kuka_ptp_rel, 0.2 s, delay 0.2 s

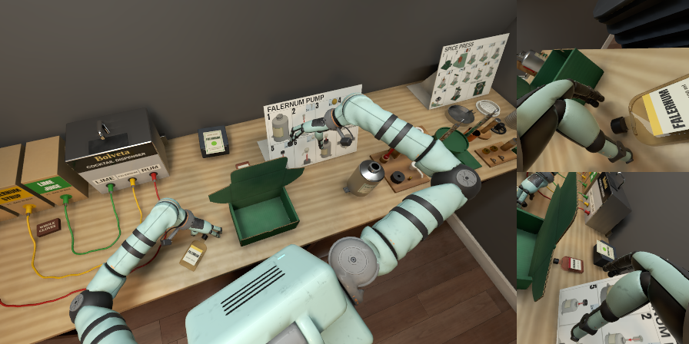R joints 88 109 -77 107 145 -67 -12, 427 -385 1149, 0 1 -100, 73 68 0, 81, tips 13 -10 103, 18 89 104, 3 90 105. L joints 55 36 -54 99 119 -90 -30, 379 28 910, 0 0 -100, 49 87 0, 77, tips 13 6 104, 18 -84 106, 3 -84 105. Torso joints 287. Base. Camera 81 25 1797, 43 -28 -86, -49 -87 5

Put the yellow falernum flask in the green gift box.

R: PTP_REL {A1 -0.02, A2 -0.03, A3 -0.02, A4 -0.08, A5 0.04, A6 0.00, A7 -0.08}
L: PTP_REL {A1 -2.53, A2 2.18, A3 1.41, A4 5.93, A5 -8.34, A6 5.01, A7 6.09}
L: GRIP(76.3)
